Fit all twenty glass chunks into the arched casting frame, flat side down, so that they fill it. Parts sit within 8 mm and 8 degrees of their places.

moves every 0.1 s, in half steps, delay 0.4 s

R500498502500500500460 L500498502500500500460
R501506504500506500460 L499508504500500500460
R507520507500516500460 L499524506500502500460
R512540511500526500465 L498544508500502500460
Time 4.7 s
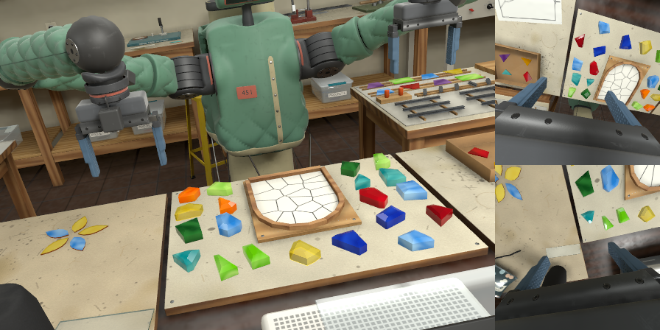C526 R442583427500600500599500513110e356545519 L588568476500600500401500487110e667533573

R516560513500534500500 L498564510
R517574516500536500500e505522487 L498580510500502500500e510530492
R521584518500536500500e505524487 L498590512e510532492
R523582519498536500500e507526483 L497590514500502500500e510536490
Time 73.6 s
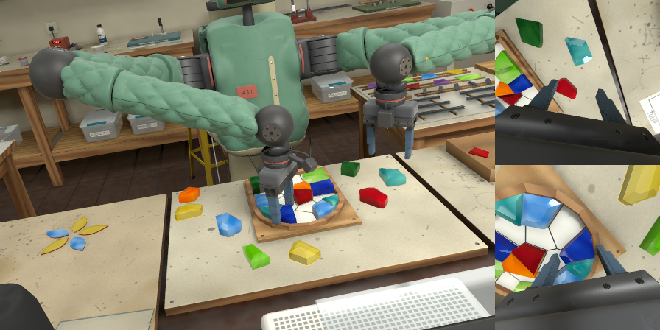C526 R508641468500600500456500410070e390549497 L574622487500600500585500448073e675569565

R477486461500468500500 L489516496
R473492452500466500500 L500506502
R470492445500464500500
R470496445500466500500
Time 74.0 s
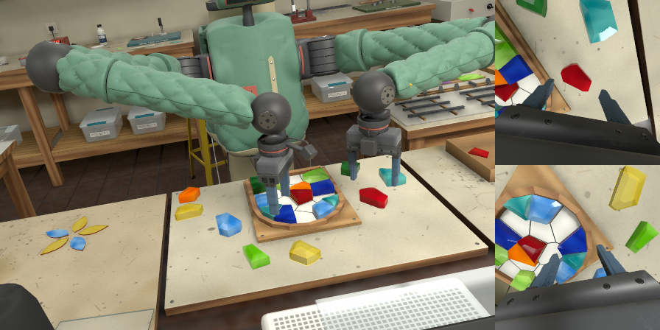C526 R506633465500600500465500406070e389545499 L562634477500600501585500448085e666571551

R470498445500466500500
R468500445500464500500e500524492
R470500447498466500500e502520492
R473500452498468500500e504522491
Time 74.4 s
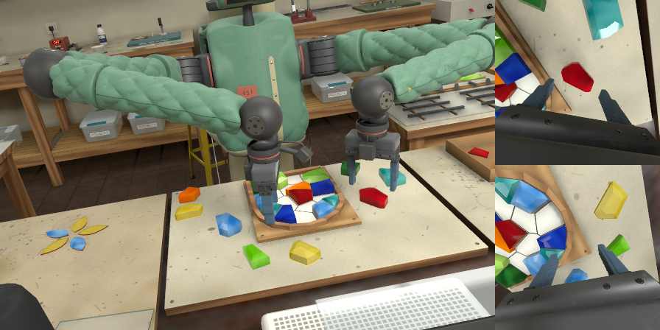C526 R501632454500600501490501400075e386549499 L562635477500600500585500448085e665572550

R478502459500468500500e506522491
R483504470500474500500e510520490
R487506481498484500500e508520491
R493508493498492500500 L498496502
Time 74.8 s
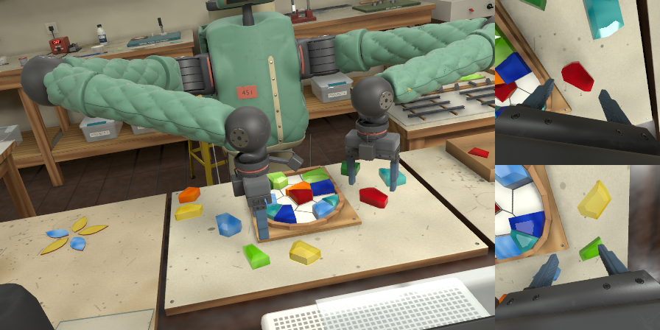C526 R495632442500600500516500401075e384552499 L562635477500600500585500448085e665572550

R496508499
R500504502
R500500502500500500500
hold
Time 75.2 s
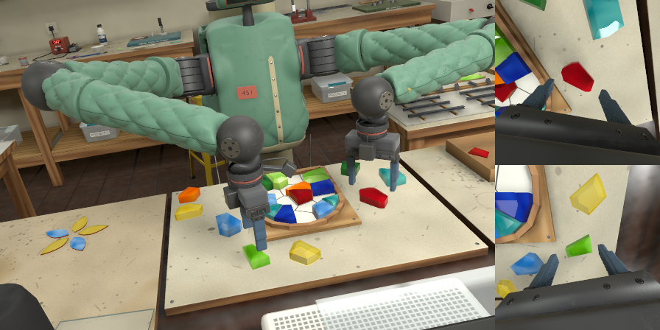C526 R491634436500600500532500405075e383555498 L562635477500600500585500448085e665572550

hold
L500508502
R498498502 L499520504502500498500
L497526504
L498526502
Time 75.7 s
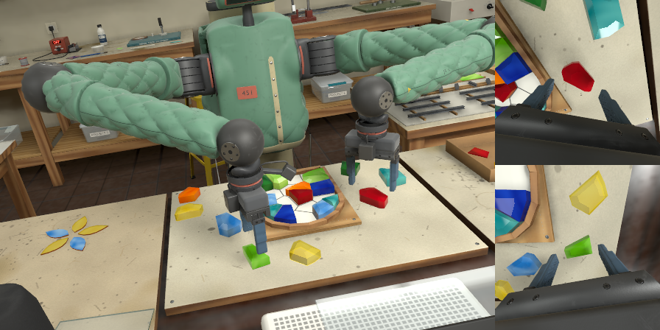C526 R492635436500600500533500405075e383556498 L562635477500600500585500448085e665572550

L500520502
L500514502
L500508502
L498504502498500500460
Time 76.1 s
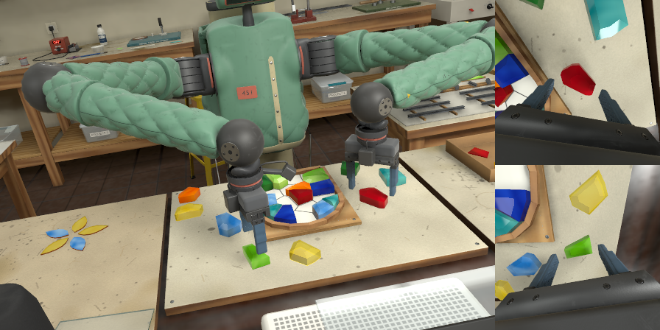C526 R491635436500600500532500405075e383556498 L562639477500600501585500448085e665574549

L498502502498500500460
L498500502500500500460
L500498502500500500460
L500498502500500500490
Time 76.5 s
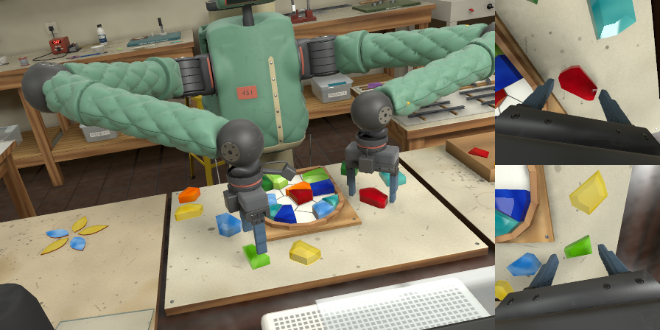C526 R491635436500600500532500405075e383556498 L562643477500600501585500448085e665576549

L500498502500500500490
L498498502500500500490
hold
hold
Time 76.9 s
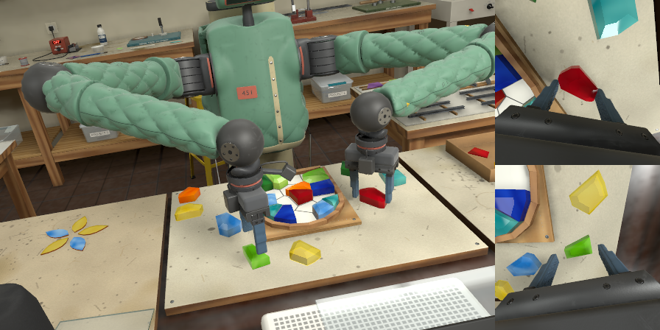C526 R491635436500600500532500405075e383556498 L562644477500600500585500448068e665576549

hold
L500476502e495492495
L496454501500498502500e493484495
L481444504500490502500e486480487
L462448509500480500500e473478472
L436454512500470500500e460478457
L416462514500466500500e448480445
L403472516500466500500e441482439
